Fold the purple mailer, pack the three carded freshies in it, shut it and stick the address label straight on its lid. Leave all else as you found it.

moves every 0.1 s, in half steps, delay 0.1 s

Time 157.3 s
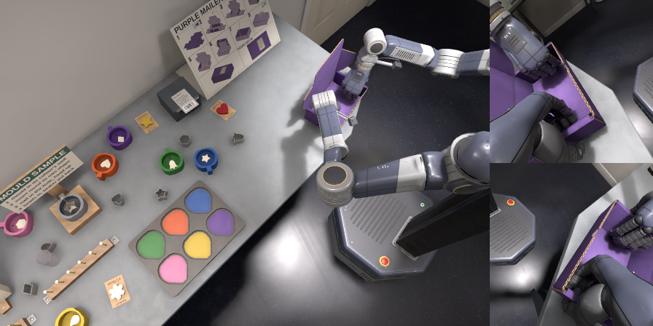C566 R610792456523593530451537421006t515536623i521556624m504557624r487555621l473563609e681755461 L577790418491599486444483419032t515476624i521429626m504429625r488429622l473427609e561717331

Rr501495497 L499500498492500506500
L497498499489502509500r500505500l500505500
L496498498489502509500t500496500i500501500r500500499l500505500e494476528
L496498498492500506500t500496500l500505500
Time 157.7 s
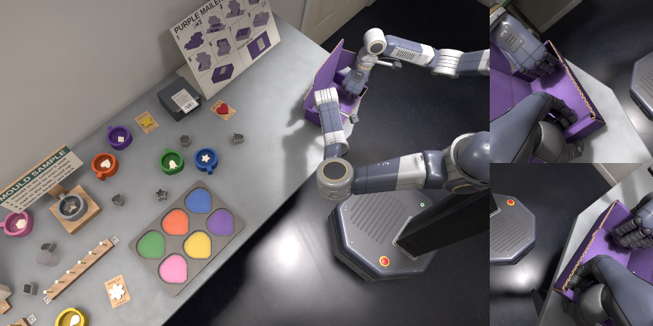C566 R610792456523593530451537421006t515536623i521556624m504557624r487554621l473563609e681755461 L577789418486597480444476421028t515472624i521429626m504429625r488432622l472432609e560713336

Rm500499501r501496498 Ll500506500
L496500498498500501500t500501500l500503500
Lt500494498i500506499m501503499l500497500
R504512499502500496500 L499502498
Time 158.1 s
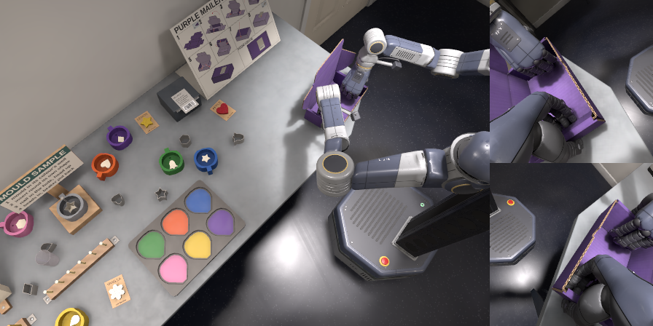C566 R610791456523593530451537421006t515536623i521556624m504557624r488555621l473563609e681755461 L576789418484596478444473421027t515470625i521428626m504427625r488431621l472437610e560712337

R506510501497500499500 L499504498
R506506501492500506500 L499506498i499506499
R506500501483500511500r500497499 L499506498t500493498
R506498501480498513500t503525489i499489496 L499508498t500491498i499507499
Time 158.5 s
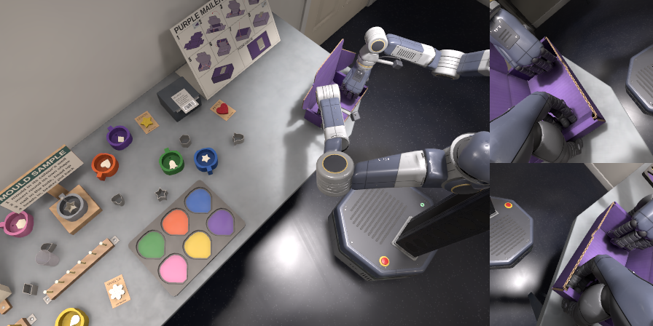C566 R610791456518595524449530419005t515537623i521557624m504557625r488555621l473563609e684757460 L576789418484596478445473421026t515469624i521429626m504428625r488431621l472433610e560712337

R504498502484498513500t503521491i499490496 L501508497t501490497
R503498501491500508500t502517493i499491497m500499499 L501508497t501488497m500503500
R502498499t502514495i499493498l500501500 Lt501487496i500507498
Rt502512496i500494498r501497498 Lt502485496r500501500
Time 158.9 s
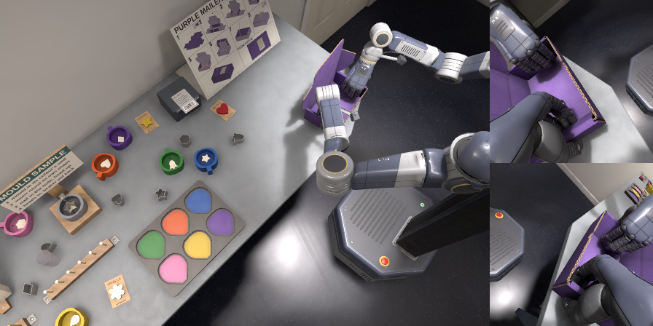C566 R611791456510599514448517417005t515538623i521558625m504558625r487556621l473563609e687759458 L576790418484596478445473421025t515470624i521430626m504429625r488431621l472433610e560713337

Rt502510497m500499500
Ri500494498 Lt502483495i500508499m500504500
Rt501511496r500499499
Rt501512496 Lt502482494i499509498m500504499r500501500
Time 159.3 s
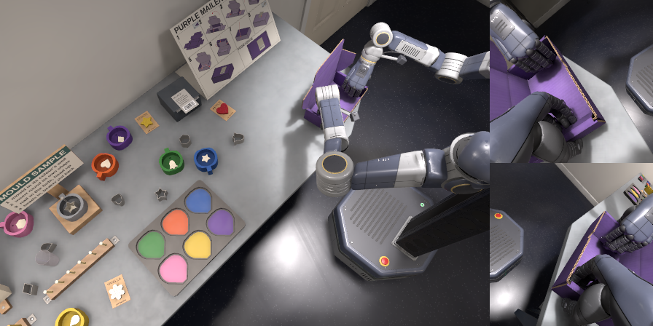C566 R610791456511598514448517417006t515537624i521558625m504558625r488555620l473564609e687759458 L576790418484596478445473421023t515469624i521431625m504430625r488431621l472433610e560713337

Rt501511496 Lt502481494i499509498r500502500
Lt502480493i499509498
L502506499t503479493i500510498m500504499
Lt503478492r500502500l500501500
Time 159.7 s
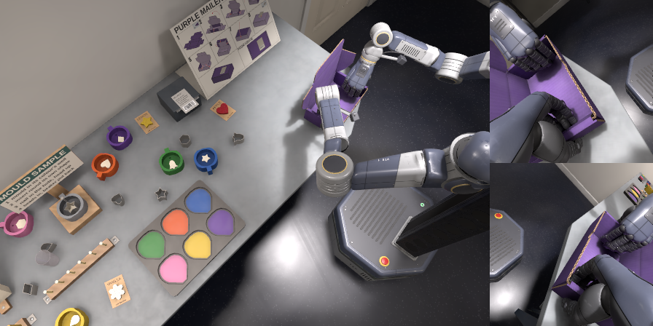C566 R610791456511598514448517417006t515537623i521558625m504558625r488556620l473564609e687759458 L576790418484596478445473421019t515467624i521433625m504432625r488433621l472433610e560713337

Rt501512496r501500500 Lt503478492i500510498m500504499
Lt503477491i499510497m500504499r500502500
Ri499494498 Lt503477490i499511497m500504499r500502500l500501500
Rr499500500 Lt503476490i499511497m500504499r500502500
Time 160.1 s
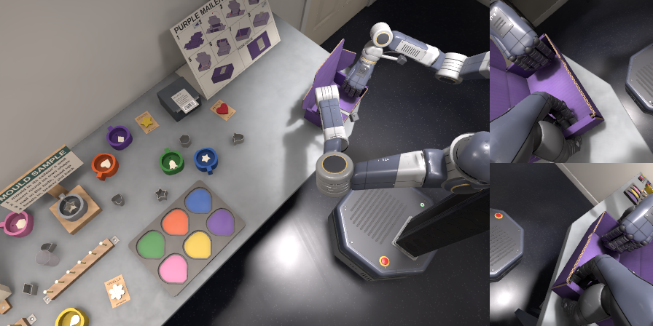C566 R611791456511598514448518417006t515537624i521558625m504558625r489556620l473564609e687759458 L575790418484596477445472421013t516464623i521436624m504435624r488435621l472434610e560713337

Rm500498498r499501501 Lr500503499l500501500
Lt504477490i500511497m500504499l500501500
Lt504476489i500511496m500504499r500503499l500502500
Rt502514495m500499500r500499500 Lt504476489i499511496m500504499
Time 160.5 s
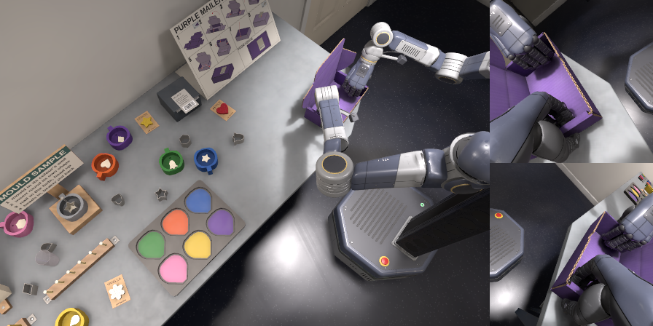C566 R611791456511598514447518417006t515536624i521557625m504557624r488557621l473564609e687759458 L575791417484596477445472421006t516460622i521439624m504438623r488438620l472435610e560713337

Rt501510497i500497499r500499500 Lt504475488i499512496l500502500
Rt500502499i500499500m500499500r500500499 Lt504474487i499513496m500504499
Rt500499500i500501500m500501500r500502500l500501500 Lt504472486m500505498
Rt500498500i500503500m500503500r500504500l500503500 Li500514495m500506498r500502500l500501500
Rt500498500i500504500m500505500r500505501l500504500 Lt505470485i499516494
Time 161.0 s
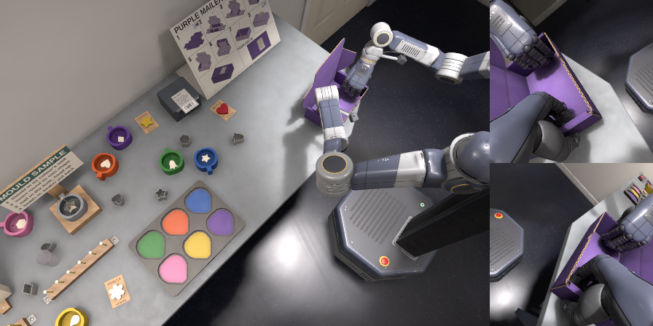C566 R611791456511598514448518417009t515532624i521557625m504557624r488557621l473565609e687759458 L575791418484596477445472421005t515459622i521439624m504438624r488438620l472437610e560713337

Rt500497499i500506500m500506500r500508500l500506500 Lt505470484i499517493m500507497r500503499l500502500
Rt500492499i500510500m500510500r500511500l500508500 Lt505469483m500508497r501504499
Rt500492499m500509501r500509500l500505500 Lt505468483i500518493
Rt500493500i500506501 Lt505468482i500519493
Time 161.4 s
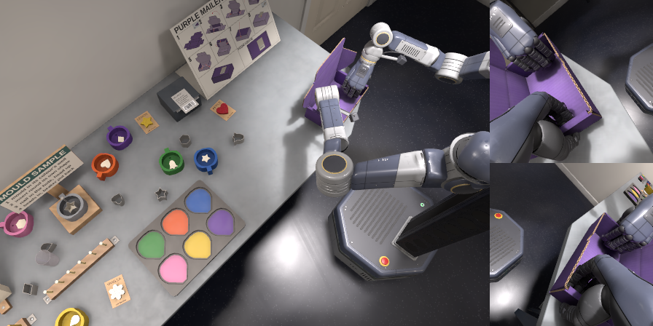C566 R610791456511598514448517417025t515526624i521566625m504566624r488568621l473572609e687759458 L576790418484596478445473421005t516458622i520439624m504438624r488439621l472439610e560713337

Rt500498501i500504501 Lt505467481i499520492m501509496r500504499
R502496499498500501500t500501501
R502484499497500502500
R503468501493500504500
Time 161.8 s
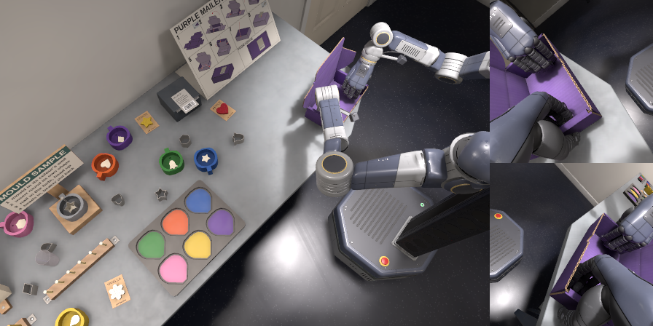C566 R610790456510599513448516416033t515522625i521570626m504570625r488571621l473573609e687758459 L576790418484596478445473421004t516458622i520439625m505438624r488439621l472440609e560713337

R502448503491502508500
R503438501489506512500e504492514 Lm500510496r500505498
R506442494491514516500
R507452486497522517500
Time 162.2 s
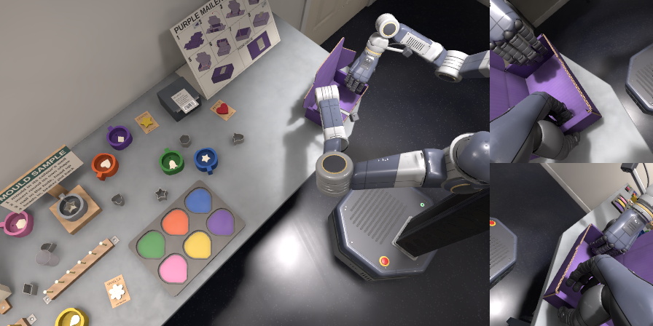C566 R610779456503600506444507417032t515523625i521571626m504570625r488571621l473573609e688758460 L576790418484596478444473421004t516458622i520439625m504439624r487439621l472440609e560713337

R508470480502528518500
R507482478504532517500
R507488478504532517500
R507490478506532516500
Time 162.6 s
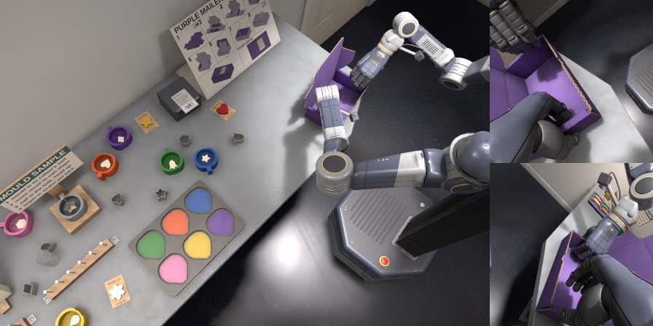C566 R611773451491599508427499432032t515523625i521571626m504570625r488571621l473573609e695765451 L576790418484596478444473421004t516458622i520439625m504439624r487440621l472440609e560713337

R509490477506532516500
R509490477507532517500
R506490477507532517500
R506490477506532516500
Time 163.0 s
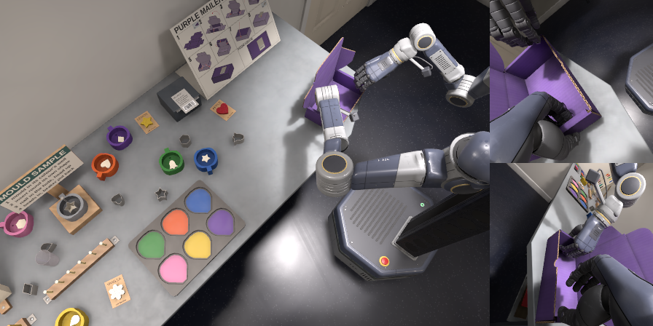C566 R613770447482597516413491452032t515523625i521571626m504570625r488571621l473573609e700771435 L576790418484596478444473421004t516458622i520439625m504439624r487440620l472440609e560713337

R506490477506532516500
R507490478506532516500
R509490477506532516500
R508490476507532514500
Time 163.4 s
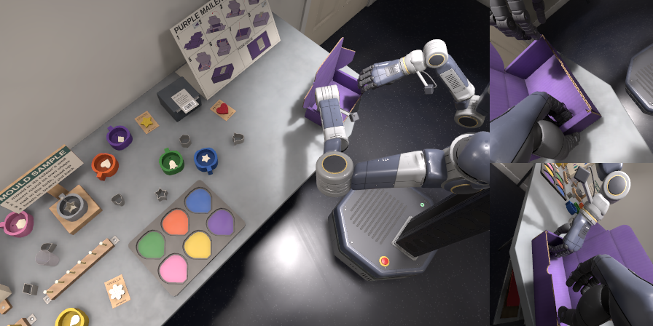C566 R613768443475594525405481474032t515523625i521571626m504570625r488571621l473573609e705773414 L576790418484596478444473421004t516458622i520439625m504439624r487440620l472440609e560713337

R506490477508532516500 Lt504468482m500510495r501505498
R506492479506530516500e532476400
R506494484505524511500e526476423
R505494489504514507500
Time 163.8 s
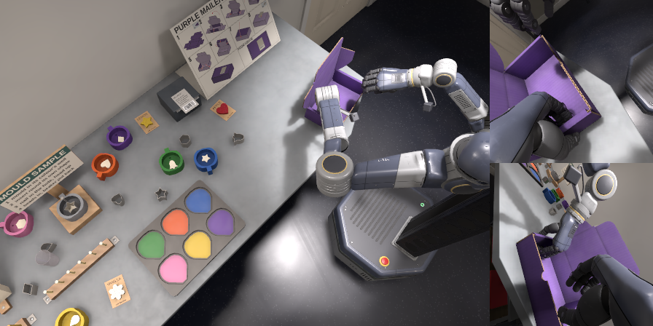C566 R614766438472589535404471496032t515523625i521571626m504570625r488571621l473573609e712769394 L576790418484596478444473421004t515458622i520439625m503439624r488440620l472440609e560713337

R502498496502506503500
R502500499501502502500
hold
hold
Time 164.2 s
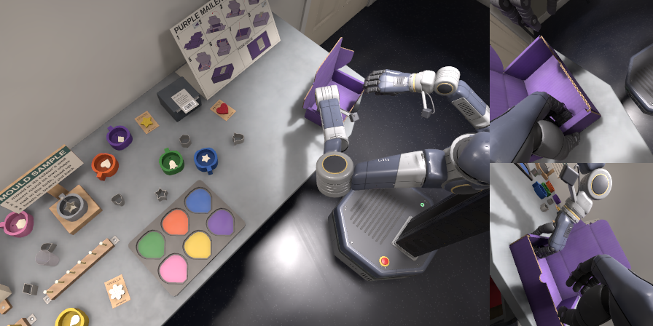C566 R615766437471588538405469500032t515523625i521571626m504570625r488571621l473573609e713768391 L576790418484596478444473421004t515459622i520439625m503439623r488441620l472440609e560713337

hold
Rt500495501i500507502m500495497r500498499
Rt500483502i498519502m501482484r500484491l501491498
Rt500472500i496528499m502474464r501472473l505474487
Rt500471497i495527496m502482461r502473454l507466465
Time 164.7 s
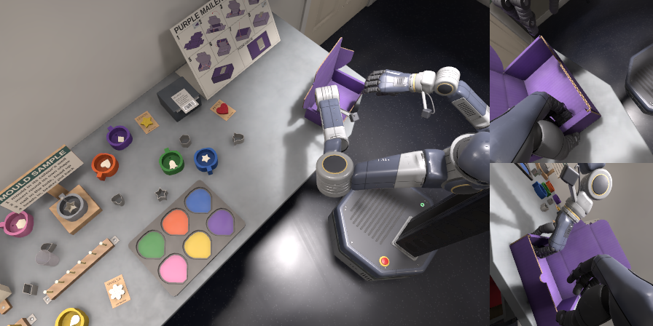C566 R615766437471588538405469500047t515508627i519589628m505551608r488554611l475562605e713768391 L576790418484596478444473421004t515459622i520439625m503439623r488440620l472440609e560713337

Rt500480496m501493468r502485458l504477457
Rm501499484r500498474l501492469 Lt503468482i500519492m501511494
Rm500499492r500501491l500500484
Rr500501496
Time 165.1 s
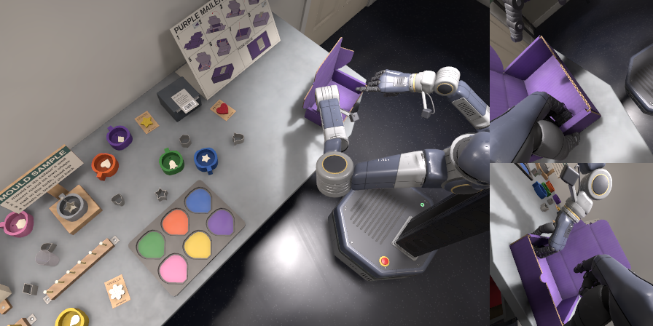C566 R615766437471588538405469500071t515488623i515606624m506544576r489540568l478539563e713768391 L576790418484596478444473421004t515459622i520439625m503439623r488441620l472440609e560713337

Rl500501497
Rl500501499
hold
hold
hold
hold
hold
Lt503469483
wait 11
Lt502469484i501519493m501511494r500505498
hold
hold
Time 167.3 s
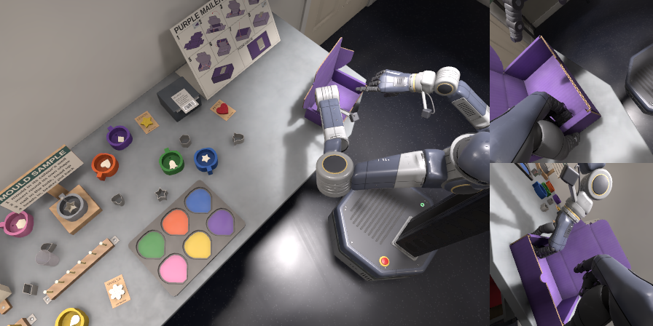C566 R615766437471588538405469500071t515488623i515606624m506543574r490540566l478539560e713768391 L576790418484596478445473421004t515459623i522439625m504440623r487441620l472440609e560713337

Lt502469483i498517493
hold
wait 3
R497502492t500511502i500490502
R491506482500498500500
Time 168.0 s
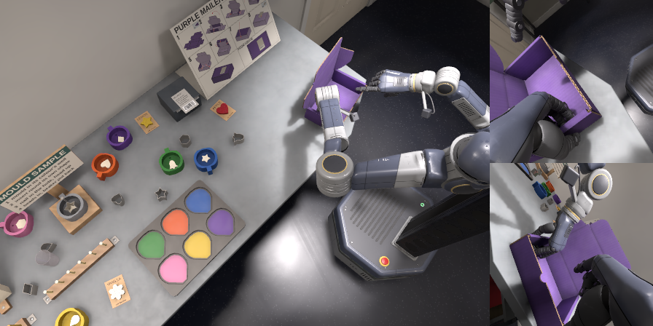C566 R615766437471588538405469500071t515488623i515605624m506543574r490540566l478539560e713768391 L576790418484596478445473421004t516459623i523440625m504440622r487441620l472440609e560713337

R481514464i500491501
R472520451500496500500t500505500i500495500
R466524446t500504500i500496500e499498496
R462524451501496502500t500499500i500499500e492500496
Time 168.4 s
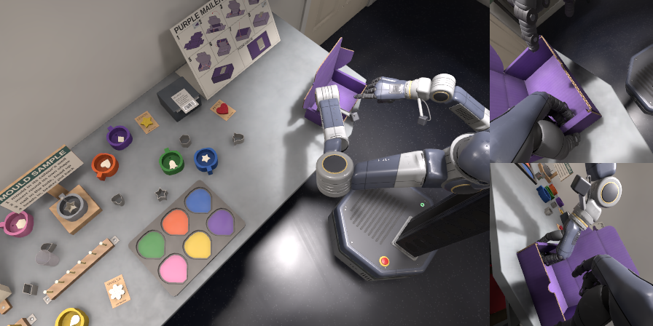C566 R609769429471588537405469498054t515500625i515593626m506543574r490540566l478539560e714767390 L576790418484596478445473421004t516459623i523440625m504440622r487441620l472440609e560713337

R461522456t500510501i500489501m500500499r500500498l501500498
R463520462t500501500i499500500m500501500r501500500l501500499
R463518467t500511500i500490500m500500499r500500499l501500499 Lr501505498
R466516470t500497499i500505499m500500501r500500501l500500501
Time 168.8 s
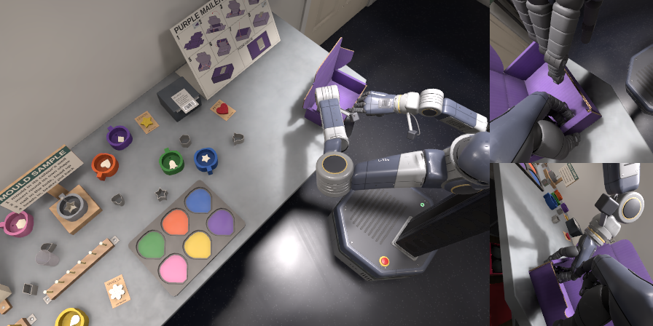C566 R601774419470588537405469497046t515505625i515588626m506544574r490540565l479539559e710768391 L576790418484596478445473421004t516459623i523440625m504440622r487441620l472440609e560713337

R473514477
R482510483
R492504491
hold
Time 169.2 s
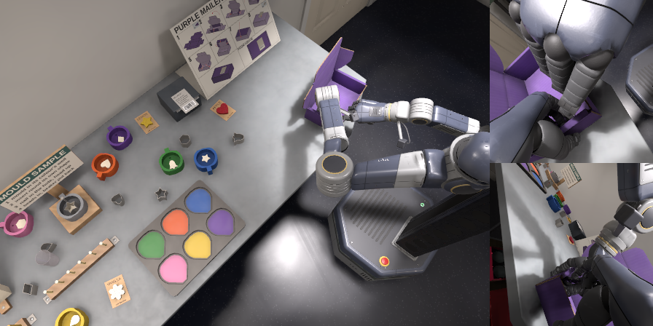C566 R595777415470588537405469497050t515503624i515592625m506543574r490540566l479539560e706768389 L576790418484596478445473421004t516459623i523440625m504440622r488442620l472440609e560713337

hold
hold
R503508501 Lt500476488i497513495m501509496
R501516502 Lt499483493i498509497m501507497r500503498
R501518502 Lt499489496i499505499m501504498r500502499
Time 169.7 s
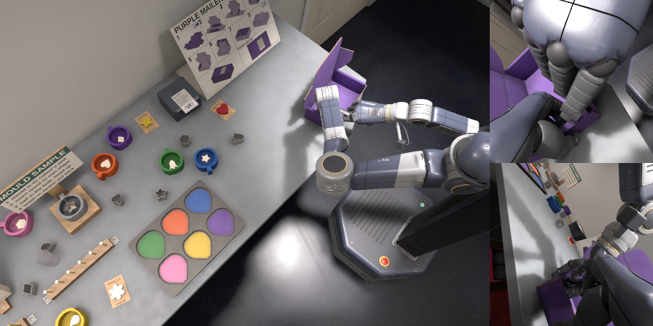C566 R595778415470588537405469496050t515502624i515592625m506543574r490540566l479539560e707768389 L576790418484596478445473421004t515459623i522440625m504440622r488442620l472440609e560713337

R503516501 Lt500493497i500503499m500501499r500499500
R504514499 Lt500495498i500502499m500500501r500498501
R504516499 Lt500496499i499501500m500499501r500498501
R504518502i501497501 Lt500497499m500499501r500498501
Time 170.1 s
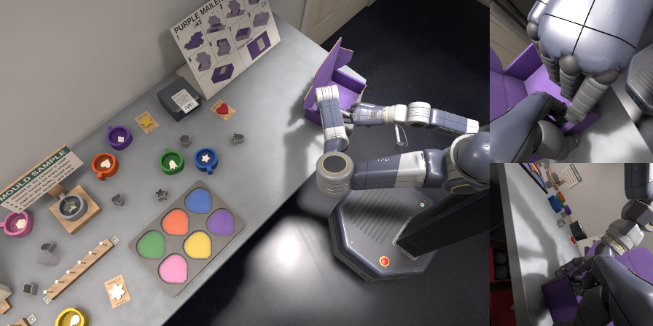C566 R595781415469588537405468496051t515502624i514594625m506543574r490540566l479539560e709768390 L576791418484596478445473421007t515461623i522438625m504439623r487440620l472440609e560713337

R504522502 Lt500497499r500498501
R504526502i503495501
R504528502i504492502 Lt501498499
R504530502i505490502 Lt501498500m500500501
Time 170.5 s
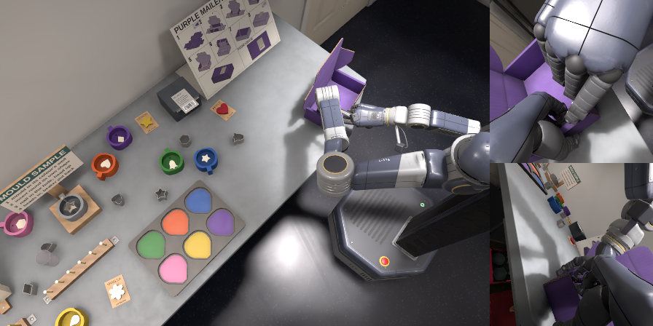C566 R595782415466587537406465496054t515502624i512599624m506543574r490540566l479539560e711768390 L576791418484596478445473421008t514461623i521438626m504438624r487438621l472440609e560713337

R505532504i505487503 Lm500499501
R505536504i506484503
R504538502i507481503 Ll501501500
R504538502i508479504
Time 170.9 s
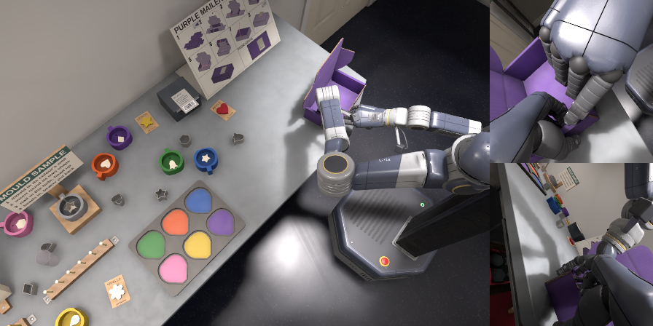C566 R595783415464586537407463496055t515502624i511602623m506543574r490540566l479539560e713767390 L576791418484596478445473421009t514462624i521439626m504437624r487438621l472440609e560713337

R504538502i509476504
Ri509474504
Ri509471504
Ri510469503
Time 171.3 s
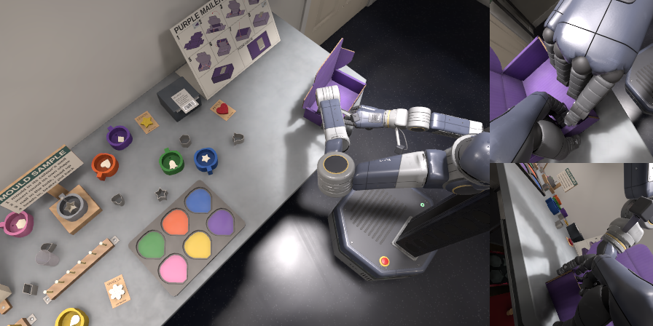C566 R595783415463585537408461496055t515502624i512602623m506543574r490540566l479539560e713767390 L576791418484596478445473421009t514462624i521439625m504437625r487438621l473440609e560713337

Ri510467503
Ri510465502 Lt502496499
Ri509463502
Ri509461501
Ri509460501
Ri509460500 L498500501
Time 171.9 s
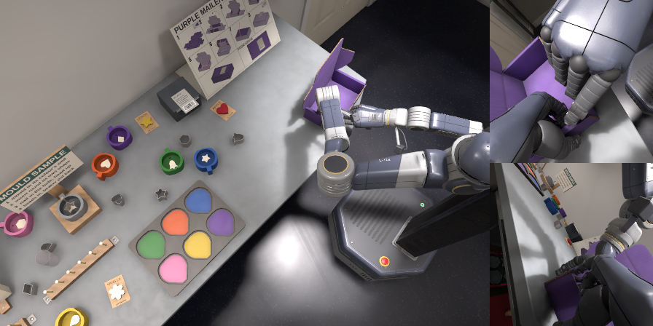C566 R595783415462585537408461496054t515502624i514600624m506543574r490540566l479539560e713767390 L576791418484596478445473421009t515462624i521439625m504437625r487438621l473440609e560713337

Ri508460500
Ri508459499
hold
Lt500497499
Ri508460499
R506538498 Lt500498499
R506532498 Lt501500500i500501500
R506526498 Lt500502500i500498500m500498500r500498500l500498500
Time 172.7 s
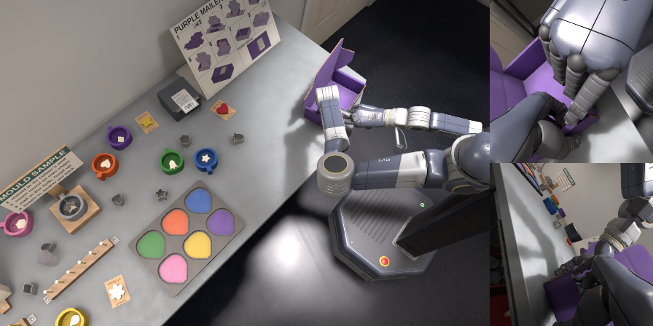C566 R595783415463585537408461497054t515502624i515599624m506543574r490540566l479539560e712767390 L576791418484596478445473421009t515462624i521439625m504437625r487438621l473440609e560713337

R505520497 Lt500503500i500497500m500497500r500497500l500497500
R504512495498500482500 L499498498502500499500t500504500i500495500m500495500r500495500l500495500
R505508497 Lt500511500i500491500m500492500r500492500l500489500
R508502497 L500496500502498499500t500518501i500484500m500484501r500487501l501486500
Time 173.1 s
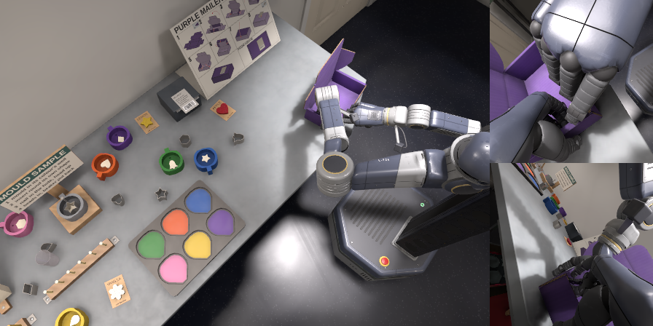C566 R594780415465586537407463498048t515502624i519588626m506543574r490540566l479539560e710768390 L575791418485596478444473421017t515466624i521435625m504433625r487434621l473436610e560713336

R513492498i502474497 L501492502503498498500t500524500i500475499m500481501r500481501l499478500
R528480506i500481498 L501490502505498497500i500476499m500485501l500483500
R543470517i499493499 L500488500505498497500t500511499i500482498m500494500
R555462536i497516502 L500482500507498496500i500495500l500497499
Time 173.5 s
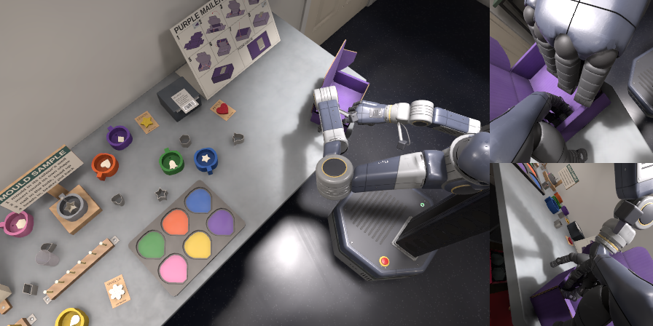C566 R598776416469588536405468497036t515502624i521563624m506543574r490540566l479539560e710768391 L575789418487597481445477420063t515489624i521409625m504414626r487415622l472413610e560714334

R564464556499500496500i495526502 L503480501507498496500i500505501
R559470567497498495500i496524501 L502468499510496493500i500508501l499497499
R544476569493494493500i496514499 L498446497517494489500i500507501l499496499e503496457
R528480570492492491500 L493436486519488489500e505490439
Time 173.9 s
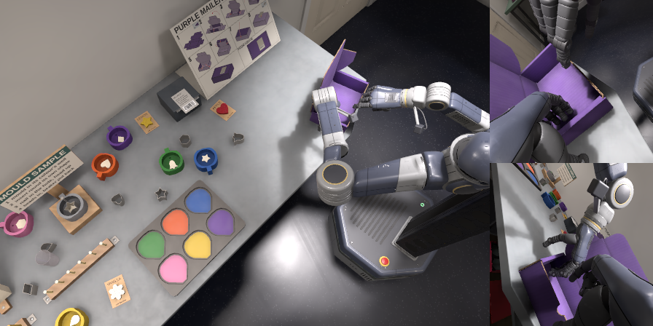C566 R610769428471589534405470496049t515502624i517589626m506543574r490540566l479539560e712769395 L575783418492599488446486417064t515492624i521412625m504414625r487414622l473413610e561714328

R520482570491490489500 L489440473516478492500e508486430
R518482570489488488500 L488450464510470493500
R518480570489488491500 L486460461505466497500
R517482565489490491500 L486468461503464498500
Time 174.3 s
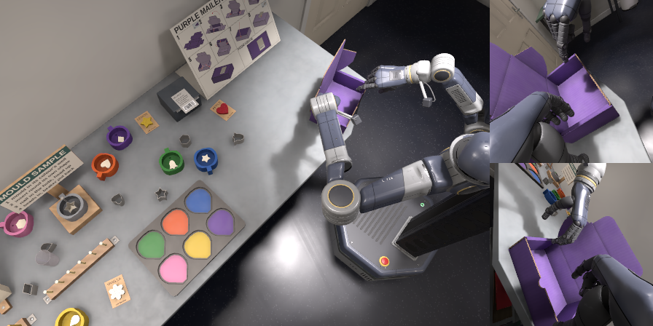C566 R614764444476594526403478490050t515502624i515592625m506543574r490540566l479539560e704773419 L573770413499600498462498408063t515492624i521414626m504414625r487414622l472410609e563710312

R515486555492492491500 L487470458502464499500
R510488541494494494500 L490474463502468499500
R507492524495496496500 L491480472503476501500e514480464
R506496513 L495488482500486500500e508486480
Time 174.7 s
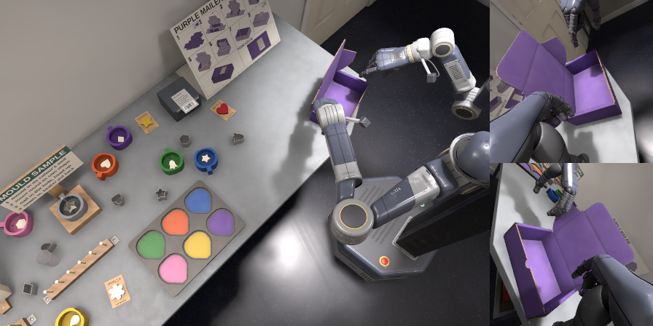C566 R617762454479596519403482486050t515502624i515592625m506543574r490540566l479539560e702771434 L570764405500600500486500401063t515492624i521414626m504414625r487414622l472410609e567705301

R503498505e503498512 Le501492494
L502500499500500500500
hold
hold
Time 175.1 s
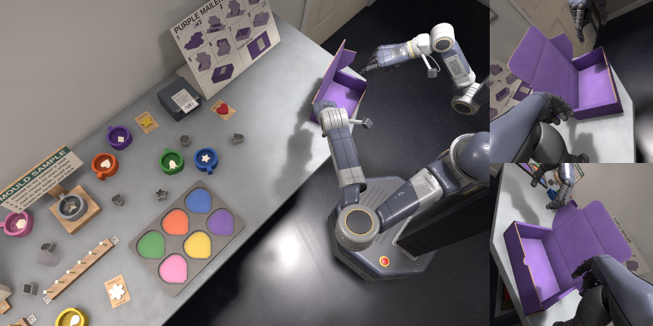C566 R617761455480596518403483485050t515502624i515592625m506543574r490540566l479539560e703771435 L569763403500600500490500400063t515492624i521414626m504414625r487414622l472410609e568704300

hold
hold
L504498499
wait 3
Rt500499500i500501500
Rt500496500i502504500m500501511r500499505l500499501
Rt500492500i504509500m499509531r499501525l502497513
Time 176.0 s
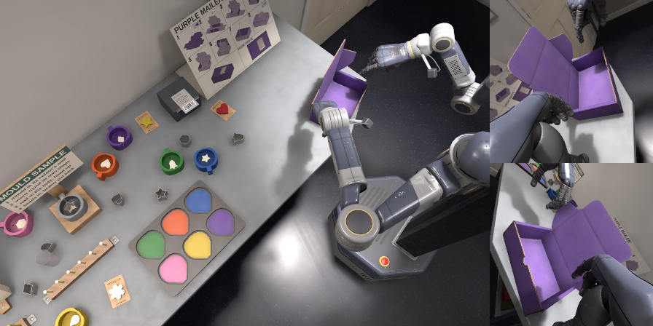C566 R617761455480596518403483485052t515501624i515593625m506543577r490540567l479539560e703771435 L569763403500600500490500400063t515492624i521414626m504414625r487414622l472410609e568704300

Rt500488499i505509500m498538547r496527550l499509538
Rt500490499i504509499m498559538r497558549l493542547
Rm499553519r499559529l491562529
Ri501503499m500526502r501536507l494554505
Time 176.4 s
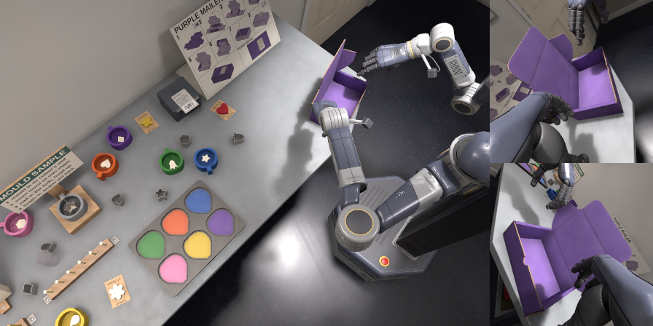C566 R617761455480596518403483485096t515488623i521605624m504601626r487594623l472585609e703771435 L569763403500600500490500400063t515492624i521414626m504414625r487414622l472410609e568704300

Rm500510499r501516498l498529493
Rr500509498l501511495
R507500503500502500500 L498500494500498500500
R516502509497504499500 L490500485500494500500
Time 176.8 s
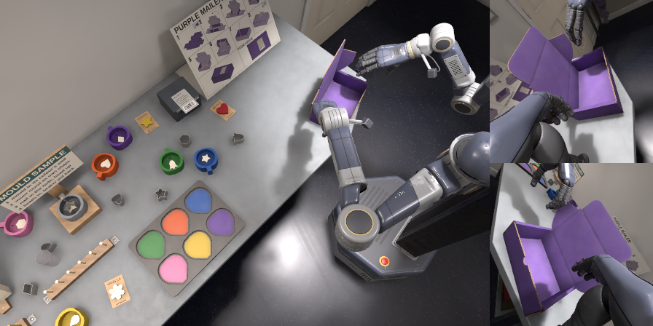C566 R617761456480596518403483486096t515488623i521606624m504606625r488606621l472603603e703771435 L569763403500600500491500400063t515492624i521414626m504414625r487414622l472410609e568704300

R533502521495508496500 L477502469500486500500
R552504535491512494500 L459504453500478500500e526498459
R566506545489516491500 L439508466500474500500e515496476
R575508551488520489500 L423514500500476500500e493506512
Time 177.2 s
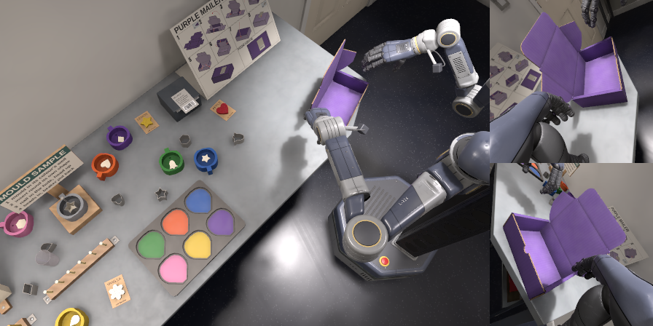C566 R630763464487598513401487498096t515488623i521606624m504606625r488606621l472604602e705771432 L557765395500600500508500400063t515492624i521414626m504414625r487414622l472410609e572704293

R578508556488520489500 L417516534500482500500e473512547
R578510556486520490500 L421516555499488503500e466510564
R576510553486520490500 L428516565499490503500e465512574
R571506549488518489500 L431514565501490502500e468512579
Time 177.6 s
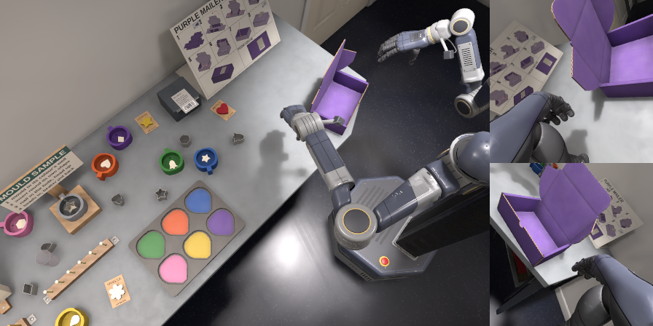C566 R644765474495600505401494512096t515488623i521606624m504606625r488606621l472604602e707771433 L542769406500600500517500401063t515492624i521414626m504414625r487414622l472410609e565707306

R559504538492514491500 L431514565501490502500e474514580
R541502526494510494500 L429512564501490502500e479516581
R522502514 L429514564501490502500e482514589
R508500504499502498500 L428516565501490502500e488514594
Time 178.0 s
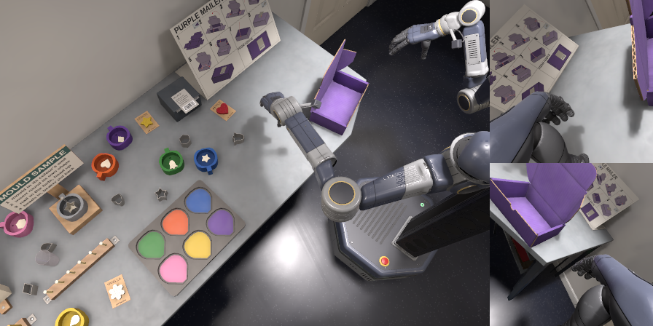C566 R654766481499600500402499520096t515488623i521606624m504606625r488606621l472604602e709770435 L526772420501600500524500403063t515492624i521414626m504414625r487414622l472410609e560710324

L431512565501492502500
L436512559501492502500
L450510548501492502500
L468506531
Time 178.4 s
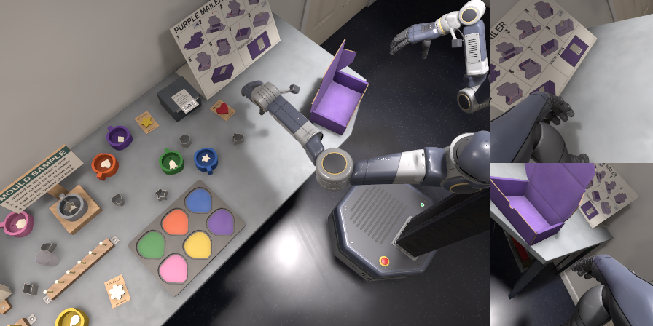C566 R654766481500600500402500520096t515488623i521606624m504606625r488606621l472604602e709770435 L511775433501600500530500405063t515492624i521414626m504414625r487414622l472410609e561713344

L484502516
hold
L499498498
L502498499
